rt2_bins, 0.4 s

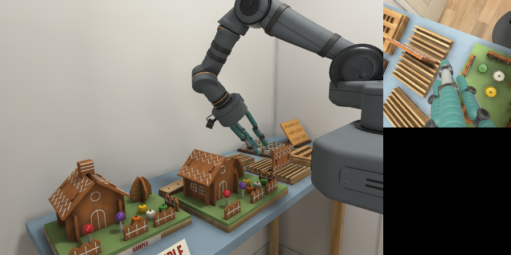R 460 -165 142, -29 -55 -78, -91 42 4, 32. Base. Camera -9 572 381, 72 -66 -19, -68 -73 -4

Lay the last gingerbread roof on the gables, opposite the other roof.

0 125 105 115 92 135 172 191 128 128 128
